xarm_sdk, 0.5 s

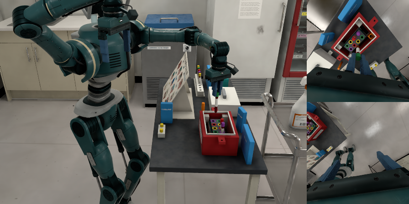R 345 -335 571, 0 0 -100, 0 -100 0, 110. L 554 123 272, 0 0 -100, -57 -82 0, 15. Base. Camera 915 -1107 880, -44 77 -46, 88 48 -2
right.set_servo_cartesian([344.7, -335.0, 570.7, 180.0, 0.0, 0.0])
right.set_gripper_position(850)
left.set_servo_cartesian([553.5, 123.2, 272.4, -179.8, 0.0, -34.8])
left.set_gripper_position(114)
base.move(0.0, 0.0, 0.0)

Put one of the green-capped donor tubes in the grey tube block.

right.set_servo_cartesian([344.8, -334.8, 570.5, 180.0, 0.0, 0.0])
left.set_servo_cartesian([571.9, 90.3, 206.8, -179.7, -0.3, -34.8])
left.set_gripper_position(69)
